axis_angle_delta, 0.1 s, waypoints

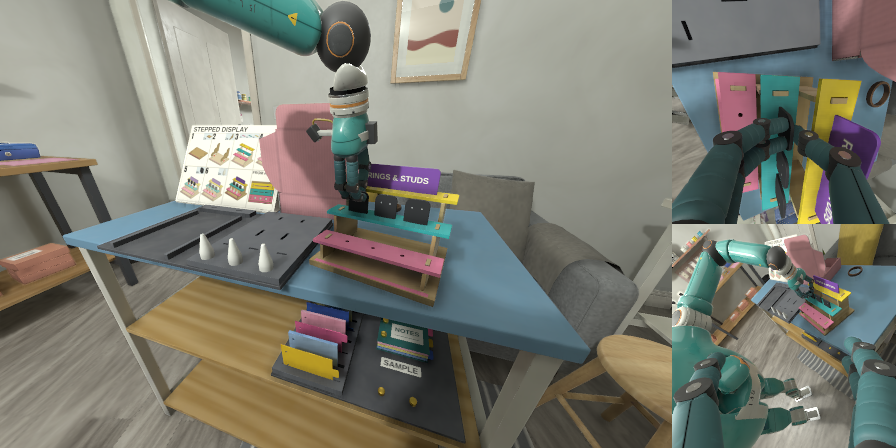R 381 -94 412, -8 83 -55, 88 -20 -44, 126, tips 0 -75 146, 12 74 147, -12 74 147. L 497 341 132, 28 9 -96, 92 26 29, 0, tips 0 14 147, 12 -3 143, -12 -3 143. Base. Head 46 23. Camera 172 66 252, 64 66 -40, 72 -70 0

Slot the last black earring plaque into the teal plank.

right position: 0.0 0.0 0.0; rotation: -0.25 -0.36 -0.90 0.2
left position: 0.0 0.0 -0.2; rotation: -0.39 0.92 -0.02 0.6; thumb: 0.0 0.0 0.0; index: 0.0 -0.2 0.0; middle: 0.0 -0.2 0.0
base: -0.1 0.0 0.0
